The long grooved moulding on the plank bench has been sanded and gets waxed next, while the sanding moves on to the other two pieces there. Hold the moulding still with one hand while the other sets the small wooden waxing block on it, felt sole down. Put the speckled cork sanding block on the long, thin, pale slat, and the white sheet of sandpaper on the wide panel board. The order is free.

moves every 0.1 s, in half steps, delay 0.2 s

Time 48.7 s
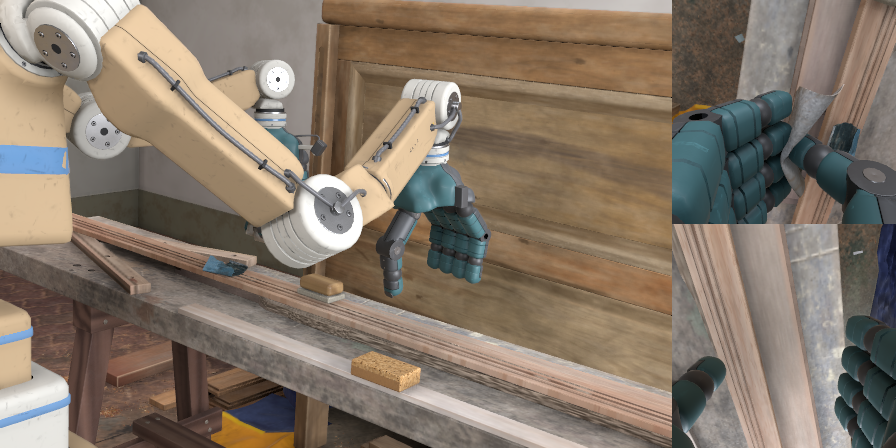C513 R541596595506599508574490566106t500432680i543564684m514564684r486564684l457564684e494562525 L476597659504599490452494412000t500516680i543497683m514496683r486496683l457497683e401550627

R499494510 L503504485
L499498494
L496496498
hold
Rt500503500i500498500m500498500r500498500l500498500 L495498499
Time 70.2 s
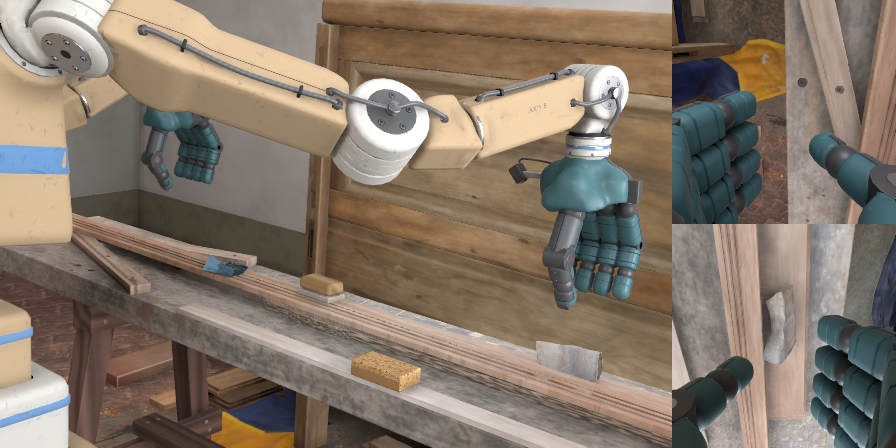C513 R590583553506600499565497576056t500458681i543539684m514539684r486539684l457539684e513531515 L423586717511599513436517425046t500537680i543466683m514466683r486466683l457466683e360554656

R495460499
R495482499
hold
hold
hold
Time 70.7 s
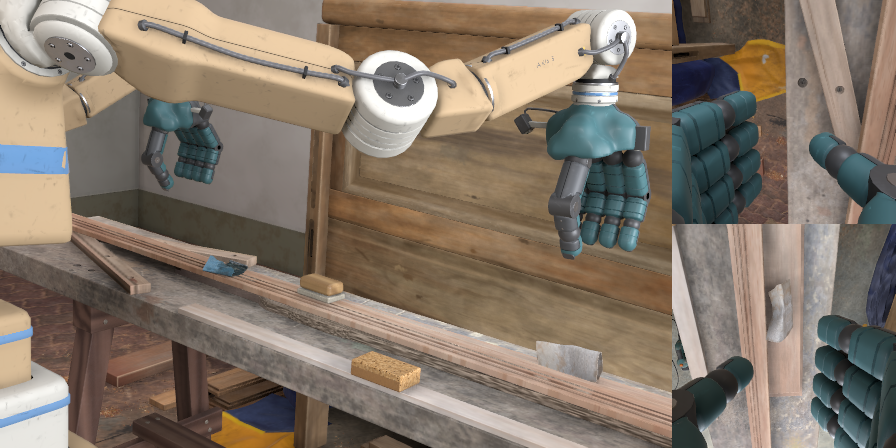C513 R590568553506600499565497576056t500458681i543539684m514539684r486539684l457539684e514524516 L423586717511599513436517425046t500537680i543466683m514466683r486466683l457466683e360554656

hold
hold
R493496500
hold
hold
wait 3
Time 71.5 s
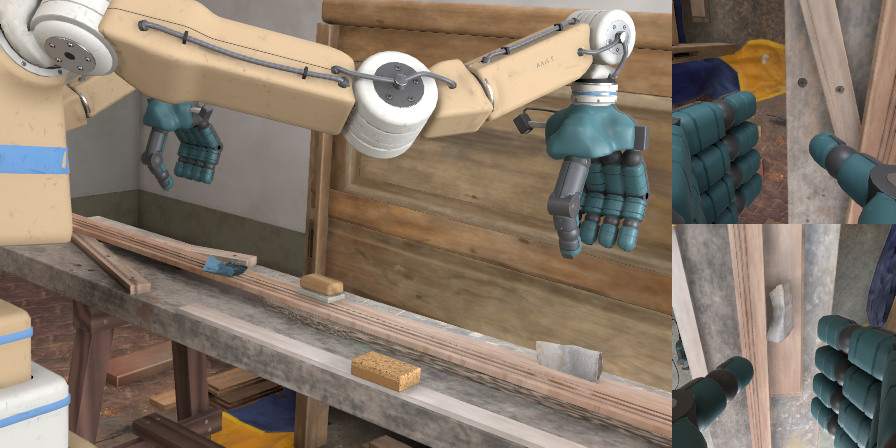C513 R589568553506600498565497576056t500458681i543539684m514539684r486539684l457539684e514524516 L423586717511599513436517425046t500537680i543466683m514466683r486466683l457466683e360554656

hold
hold
hold
hold
hold
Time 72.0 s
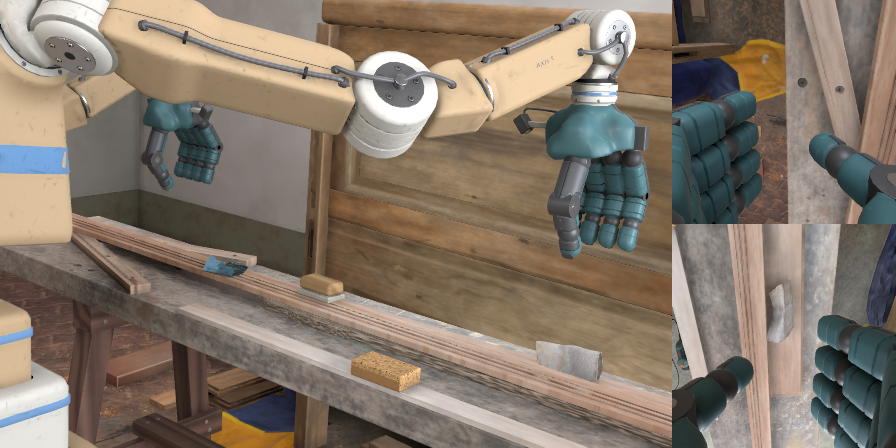C513 R589568553506600498565497576056t500458681i543539684m514539684r486539684l457539684e514524516 L423586717511599513436517425046t500537680i543466683m514466683r486466683l457466683e360554656

done
